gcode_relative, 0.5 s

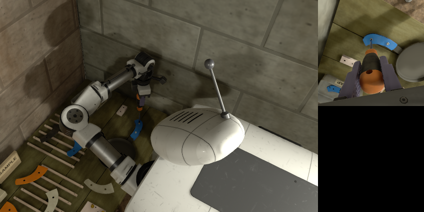R 524 -385 190, 2 0 -100, -68 74 -1, 30. Base. Camera 84 434 1237, 26 -60 -76, -87 -49 9

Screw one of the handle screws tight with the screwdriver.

G91 G1 X-0.2 Y-0.3 Z-7.0 A0.2 B0.1 C-18.0 S21.2
